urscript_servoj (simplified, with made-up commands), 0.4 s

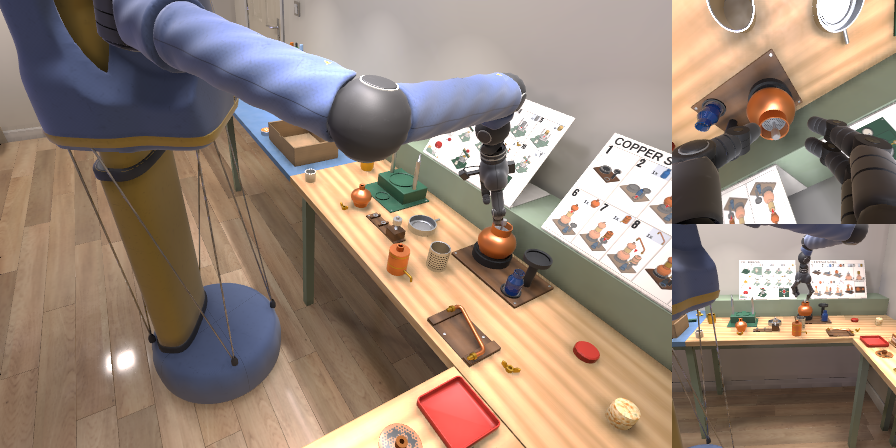R joints 81 38 -89 87 -64 -16 51, 943 -192 184, 34 15 -93, 8 98 19, 60, tips 0 -43 177, 15 40 178, -15 40 178. Torso joints 834. Base. Camera 488 -1093 765, 1 81 -59, 100 2 4
servoj([1.4085, 0.6687, -1.5525, 1.5187, -1.1250, -0.2738, 0.8860])
rq_move(154)
set_thumb([0.000, -0.043, 0.177])
set_index([0.015, 0.040, 0.178])
set_middle([-0.015, 0.040, 0.178])
set_torso([0.834])
set_base([0.000, 0.000, 0.0000])

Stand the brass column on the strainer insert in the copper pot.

servoj([1.4232, 0.6903, -1.5653, 1.7734, -1.1727, -0.3253, 0.9357])
rq_move(135)
set_thumb([0.000, -0.048, 0.177])
set_index([0.015, 0.046, 0.178])
set_middle([-0.015, 0.046, 0.178])
set_base([0.000, 0.000, -0.0001])
